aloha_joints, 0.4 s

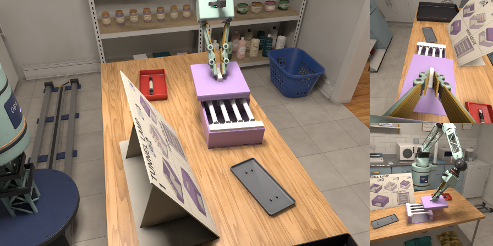R joints -1 49 87 -42 57 -54, 892 -168 161, -5 -56 -83, -99 12 -2, 15. Torso joints 160. Camera 564 -1069 697, 17 75 -64, 97 -23 -1
[-0.023, 0.849, 1.512, -0.726, 0.998, -0.947, 0.09, 0.160]

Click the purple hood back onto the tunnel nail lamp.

[0.089, 0.844, 1.521, -0.780, 0.931, -0.998, 0.00, 0.160]
